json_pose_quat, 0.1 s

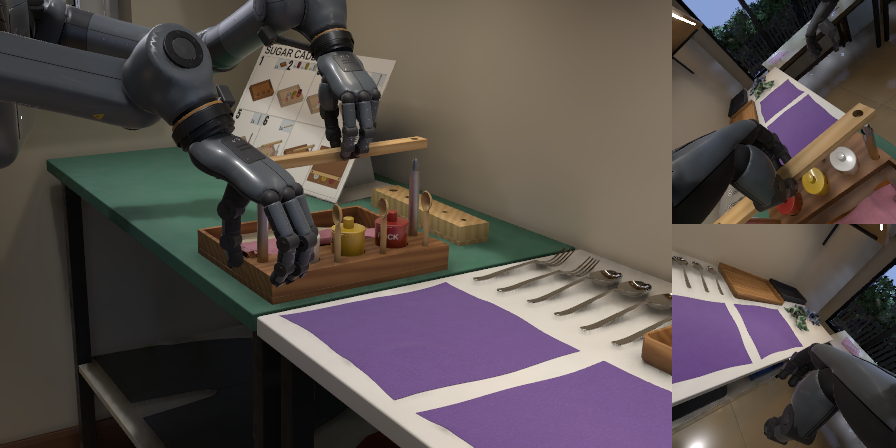R 412 -489 956, 0 -1 -100, 76 -65 0, 55, tips 16 11 124, 27 82 125, 6 83 125, -16 83 121. L 578 -113 994, 1 2 -100, -34 94 2, 18, tips 18 -30 123, 25 -65 124, 6 -65 124, -14 -43 56. Base. Camera 294 -1378 1264, 20 94 -29, 98 -21 2
{"right": {"position": [0.412, -0.489, 0.956], "rotation": [0.003, 0.908, 0.418, 0.000], "gripper": 0.055, "thumb": [0.016, 0.011, 0.124], "index": [0.027, 0.082, 0.125], "middle": [0.006, 0.083, 0.125], "ring": [-0.016, 0.083, 0.121]}, "left": {"position": [0.578, -0.113, 0.994], "rotation": [0.006, -0.170, 0.985, 0.010], "gripper": 0.018, "thumb": [0.018, -0.030, 0.123], "index": [0.025, -0.065, 0.124], "middle": [0.006, -0.065, 0.124], "ring": [-0.014, -0.043, 0.056]}, "base": [0.000, 0.000, 0.000]}

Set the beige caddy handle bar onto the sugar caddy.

{"right": {"gripper": 0.056, "index": [0.026, 0.083, 0.125], "ring": [-0.015, 0.083, 0.121]}, "left": {"position": [0.575, -0.117, 0.989], "rotation": [0.006, -0.157, 0.987, 0.010], "gripper": 0.004, "thumb": [0.021, -0.054, 0.114], "index": [0.024, -0.053, 0.120], "middle": [0.006, -0.054, 0.120], "ring": [-0.013, -0.043, 0.056]}}
